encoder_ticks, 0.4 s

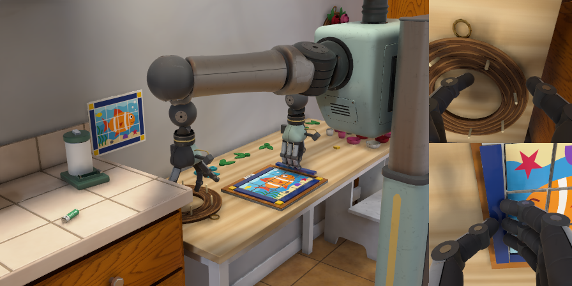R joints 91 27 -112 120 -71 -11 83, 391 -101 772, 0 0 -100, -14 99 0, 2, tips 0 -11 145, 23 9 146, 0 9 146, -23 9 146. L joints 108 78 -122 125 -75 -5 52, 380 386 821, 1 -2 -100, -12 99 -2, 60, tips 0 39 145, 23 -101 131, 0 -38 147, -23 -102 129. Torso joints 674. Base. Camera -686 1192 1410, 72 -62 -32, -66 -75 -3
3078,2353,771,3413,1245,1926,2995,2,0,-11,145,23,9,146,0,9,146,-23,9,146,3277,2933,658,3469,1197,1990,2639,60,0,39,145,23,-101,131,0,-38,147,-23,-102,129,674,0,0,2048

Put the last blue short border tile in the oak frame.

3077,2352,767,3411,1252,1926,2996,0,0,2,139,23,3,144,0,2,143,-23,3,144,3279,2934,659,3470,1195,1992,2639,60,0,40,145,23,-103,128,0,-38,147,-23,-102,129,673,0,0,2048
